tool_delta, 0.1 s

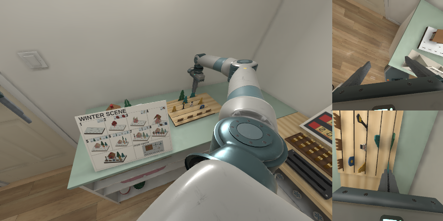R 237 548 803, 0 100 0, -38 0 92, 2. L -571 324 227, 0 100 -1, 61 1 79, 128. Base. Head -47 44. Camera 632, 0 70 72, 100 0 0

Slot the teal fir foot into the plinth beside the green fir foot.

R500500466500500500498 L500500500 B500500500 E501500
